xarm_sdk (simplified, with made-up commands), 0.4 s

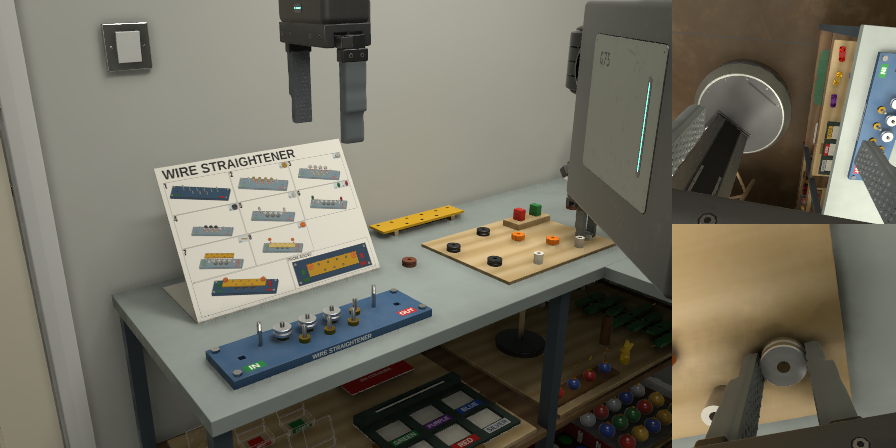R -75 -699 23, 0 0 -100, -78 -62 0, 31. L 457 107 443, 0 0 -100, 50 -87 0, 110. Base. Camera 396 734 554, 8 -94 -33, -100 -7 -3
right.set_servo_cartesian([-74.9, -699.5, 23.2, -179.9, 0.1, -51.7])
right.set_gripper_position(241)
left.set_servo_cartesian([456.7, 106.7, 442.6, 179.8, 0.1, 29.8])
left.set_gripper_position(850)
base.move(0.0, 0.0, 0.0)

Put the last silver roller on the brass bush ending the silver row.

right.set_servo_cartesian([-65.3, -694.1, 80.3, -180.0, 0.0, -51.8])
right.set_gripper_position(163)
left.set_servo_cartesian([456.8, 106.8, 442.6, 179.7, 0.1, 29.8])
